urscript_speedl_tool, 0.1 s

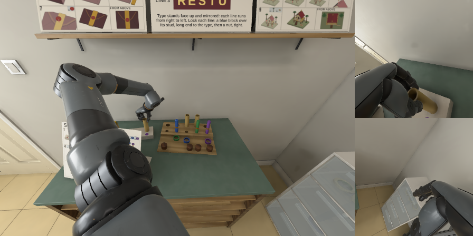R 515 205 55, 0 100 0, 79 0 61, 96, tips 17 -13 122, 29 106 123, 6 107 125, -18 107 121. L -219 500 641, -2 100 1, 88 3 -47, 22, tips 18 -29 123, 25 -67 125, 6 -68 124, -14 -43 56. Base. Head 52 37. Camera 636, 0 60 80, 100 0 0

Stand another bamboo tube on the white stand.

speedl(in_tool([0.000, 0.000, 0.000, 0.00, 0.00, 0.00]), a=5) # right
rq_move(0) # right
set_thumb([0.000, 0.000, 0.000]) # right
set_index([0.000, 0.000, 0.000]) # right
set_middle([0.000, 0.000, 0.000]) # right
set_ring([0.000, 0.000, 0.000]) # right
speedl(in_tool([-0.007, -0.006, 0.007, 0.00, 0.00, 0.00]), a=5) # left
rq_move(235) # left
set_thumb([0.000, 0.000, 0.000]) # left
set_index([0.000, 0.000, 0.000]) # left
set_middle([0.000, 0.000, 0.000]) # left
set_ring([0.000, 0.000, 0.000]) # left
set_base([0.000, 0.000, 0.00])
set_head([0.00, 0.00])
